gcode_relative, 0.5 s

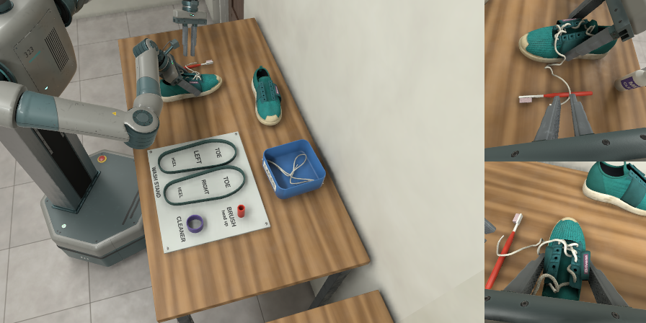R 463 293 34, 47 34 -81, 57 -82 -1, 79. L 395 441 60, 4 -50 -86, -79 -55 28, 20. Base. Camera 919 -734 1114, -13 55 -83, 97 25 1

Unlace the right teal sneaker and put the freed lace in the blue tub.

T1 G91 G1 X0.0 Y0.0 Z0.0 A0.0 B0.0 C0.0 S70.3
T2 G91 G1 X5.5 Y3.8 Z57.1 A-1.0 B-0.3 C0.1 S14.0
